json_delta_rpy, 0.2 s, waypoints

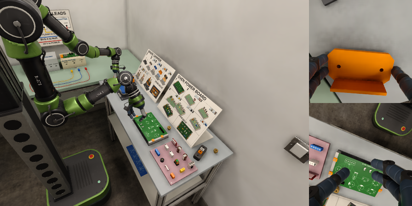R 434 -282 193, 0 0 -100, -47 88 0, 35, tips 0 -27 145, 12 26 147, -12 26 147. L 539 374 33, 1 1 -100, -47 -88 -1, 104, tips 0 61 146, 12 -61 147, -12 -61 147. Base. Camera 163 -872 847, 41 64 -64, 87 -49 7

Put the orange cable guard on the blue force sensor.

{"right": {"position": {"x": -0.8, "y": -0.2, "z": 0.2}, "rotation": {"roll": 0.3, "pitch": -0.2, "yaw": -0.4}, "thumb": {"thumb_x": 0.0, "thumb_y": -1.2, "thumb_z": 0.2}, "index": {"index_x": 0.0, "index_y": -0.1, "index_z": 0.1}, "middle": {"middle_x": 0.0, "middle_y": -0.1, "middle_z": 0.1}}, "left": {"position": {"x": 19.5, "y": 4.1, "z": 65.8}, "rotation": {"roll": 1.8, "pitch": -4.9, "yaw": -1.6}, "grip": 0.71, "thumb": {"thumb_x": 0.0, "thumb_y": -6.5, "thumb_z": 1.0}, "index": {"index_x": 0.0, "index_y": 3.9, "index_z": 0.5}, "middle": {"middle_x": 0.0, "middle_y": 5.2, "middle_z": 0.7}}}
